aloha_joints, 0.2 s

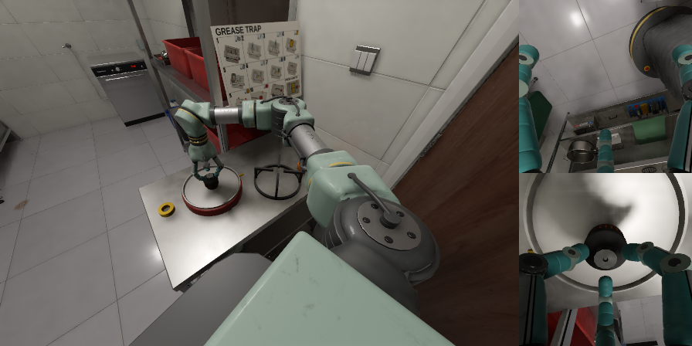R joints 87 43 -90 86 -126 106 154, 557 -274 118, 0 0 -100, 81 59 0, 42, tips 0 -29 147, 25 14 146, -25 14 146. L joints 105 64 -85 117 -122 130 -83, 404 331 271, 0 0 -100, 0 -100 0, 142, tips 0 82 147, 71 -41 147, -71 -41 147. Torso joints 360. Base. Head -47 45. Camera 82 -59 598, 49 -52 -70, -73 -69 0
[1.839, 1.119, -1.484, 2.033, -2.138, 2.270, -1.442, 1.00, 0.000, 0.082, 0.147, 0.071, -0.041, 0.147, -0.071, -0.041, 0.147, 1.521, 0.742, -1.577, 1.494, -2.194, 1.850, 2.683, 0.29, 0.000, -0.029, 0.147, 0.025, 0.014, 0.146, -0.025, 0.014, 0.146, 0.360, 0.000, 0.000, 0.000, -0.814, 0.779]

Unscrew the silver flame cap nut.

[1.839, 1.119, -1.484, 2.034, -2.137, 2.271, -1.442, 1.00, 0.000, 0.082, 0.147, 0.071, -0.041, 0.147, -0.071, -0.041, 0.147, 1.494, 0.748, -1.570, 1.500, -2.199, 1.821, 2.690, 0.24, 0.000, -0.024, 0.147, 0.021, 0.012, 0.146, -0.021, 0.012, 0.146, 0.360, 0.000, 0.000, 0.000, -0.812, 0.779]
